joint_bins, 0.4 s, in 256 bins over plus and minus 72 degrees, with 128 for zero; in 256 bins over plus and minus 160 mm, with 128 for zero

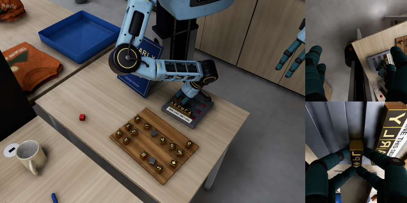R joints 43 45 -88 115 -115 92 -40, 229 -169 45, -39 -16 -91, 39 -92 -1, 17, tips 19 -16 131, 19 17 131, -19 7 127, -19 -6 127. L joints 93 16 -78 77 -90 103 -29, 511 38 361, 0 0 -100, 0 -100 0, 112, tips 19 66 131, 19 -66 131, -19 -66 131, -19 66 131. Torso joints 746. Base. Camera 811 -626 836, -59 32 -75, 47 88 0

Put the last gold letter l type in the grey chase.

128 128 128 127 128 129 128 63 128 118 130 127 141 131 128 137 130 128 119 130 128 128 128 128 128 128 128 255 128 128 128 128 128 128 128 128 128 128 128 128 128 128 128 128
